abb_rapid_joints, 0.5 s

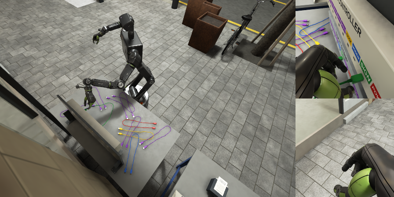R joints 104 112 -113 123 60 -36 78, 397 -449 184, 40 46 -79, 75 -67 -1, 18, tips 15 23 125, 15 69 125, 6 44 74, -10 40 66, -21 39 60. L joints 54 37 -19 71 -6 -103 120, 589 553 225, 54 26 -80, 52 -85 7, 17, tips 13 -25 124, 15 -71 125, 6 -43 66, -10 -42 58, -22 -41 53. Torso joints 459. Base. Camera 358 1301 1310, -25 -51 -82, -94 33 8
T_ROB_R: MoveAbsJ [104.1,112.1,-113.5,122.9,60.3,-36.4,77.8], vmax, fine, tool0;
T_ROB_R: g_MoveTo 18.2;
T_ROB_R: Set_thumb [14.9,23.3,124.7];
T_ROB_R: Set_index [15.4,69.2,125.1];
T_ROB_R: Set_middle [6.2,43.6,74.0];
T_ROB_R: Set_ring [-10.1,40.2,65.9];
T_ROB_R: Set_little [-21.4,39.1,59.7];
T_ROB_L: MoveAbsJ [53.8,37.2,-18.8,70.6,-6.1,-103.5,119.9], vmax, fine, tool0;
T_ROB_L: g_MoveTo 17.2;
T_ROB_L: Set_thumb [13.1,-24.9,123.7];
T_ROB_L: Set_index [15.2,-70.7,124.9];
T_ROB_L: Set_middle [6.5,-43.5,66.2];
T_ROB_L: Set_ring [-10.4,-42.2,58.2];
T_ROB_L: Set_little [-22.1,-40.8,53.1];
Set_torso [459.1];
Set_base [0.0,0.0,0.0];

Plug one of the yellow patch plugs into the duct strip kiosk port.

T_ROB_R: MoveAbsJ [104.1,112.0,-113.6,122.7,60.3,-36.4,77.9], vmax, fine, tool0;
T_ROB_R: g_MoveTo 18.0;
T_ROB_R: Set_thumb [15.2,23.3,123.8];
T_ROB_R: Set_index [15.2,69.5,125.1];
T_ROB_R: Set_middle [5.9,43.7,73.2];
T_ROB_R: Set_little [-20.8,38.6,59.5];
T_ROB_L: MoveAbsJ [43.2,30.1,-2.9,92.9,-20.5,-115.9,107.3], vmax, fine, tool0;
T_ROB_L: g_MoveTo 18.1;
T_ROB_L: Set_thumb [14.3,-23.7,124.7];
T_ROB_L: Set_index [15.2,-70.3,125.2];
T_ROB_L: Set_middle [6.5,-43.2,73.9];
T_ROB_L: Set_ring [-10.3,-41.5,63.6];
T_ROB_L: Set_little [-21.7,-39.8,58.1];
Set_base [-0.2,-0.1,0.0];
